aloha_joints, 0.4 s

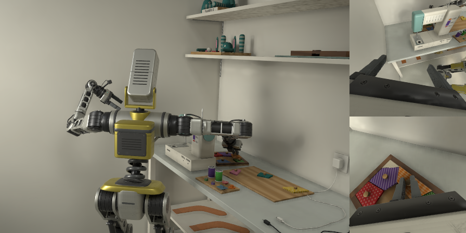R joints 78 78 -95 97 -138 44 65, 533 -492 47, 67 -27 -70, -37 -93 0, 14. L joints 62 44 -12 90 -80 100 -46, 489 238 317, 28 -77 -57, -96 -18 -23, 110. Torso joints 321. Base. Camera -1688 -405 646, 98 13 -17, 14 -99 3
[1.090, 0.772, -0.208, 1.572, -1.396, 1.750, -0.809, 1.00, 1.356, 1.366, -1.658, 1.692, -2.401, 0.774, 1.133, 0.13, 0.321, 0.000, 0.000, 0.000]

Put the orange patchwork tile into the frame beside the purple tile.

[1.089, 0.773, -0.208, 1.572, -1.397, 1.750, -0.810, 1.00, 1.332, 1.357, -1.660, 1.673, -2.413, 0.747, 1.150, 0.00, 0.321, 0.000, 0.000, 0.000]
